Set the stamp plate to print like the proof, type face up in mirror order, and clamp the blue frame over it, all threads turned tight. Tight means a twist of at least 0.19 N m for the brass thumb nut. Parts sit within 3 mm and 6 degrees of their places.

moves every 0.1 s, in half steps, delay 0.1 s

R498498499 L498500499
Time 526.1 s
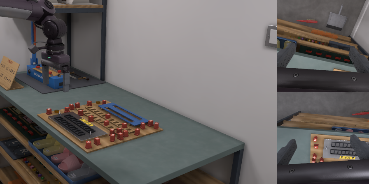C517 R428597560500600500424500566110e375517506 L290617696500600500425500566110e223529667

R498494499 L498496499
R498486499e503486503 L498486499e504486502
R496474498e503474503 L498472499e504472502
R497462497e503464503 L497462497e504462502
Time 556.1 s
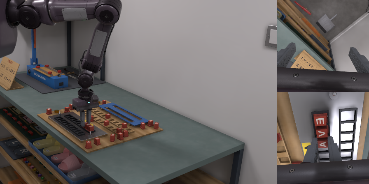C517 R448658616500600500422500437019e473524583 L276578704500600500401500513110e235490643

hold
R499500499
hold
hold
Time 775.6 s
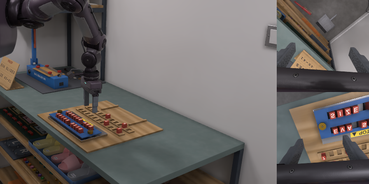C517 R456629596500600500446500584080e447510541 L276578704500600500401500513110e236490643

hold
hold
hold
hold
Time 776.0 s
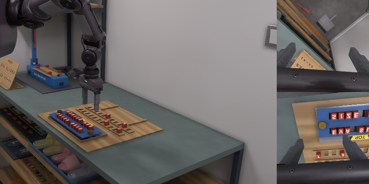C517 R456628596499600500436500577080e447509541 L276578704500600500401500513110e236490643

R499500496
hold
R499498496
hold
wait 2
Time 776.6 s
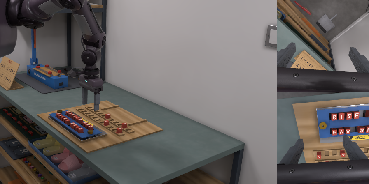C517 R456628596500600500437500577080e446509541 L276578704500600500401500513110e236490643

hold
hold
hold
hold
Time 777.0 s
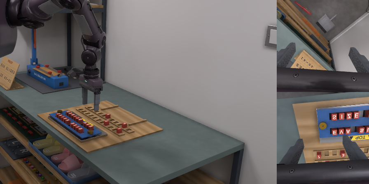C517 R456628596500600500437500577080e446509541 L276578704500600500401500513110e236490643

hold
hold
hold
hold
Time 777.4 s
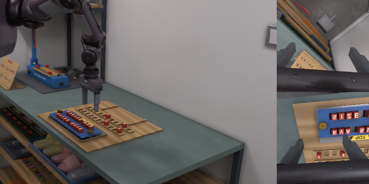C517 R456628596500600500437500577080e446509541 L276578704500600500401500513110e236490643

done
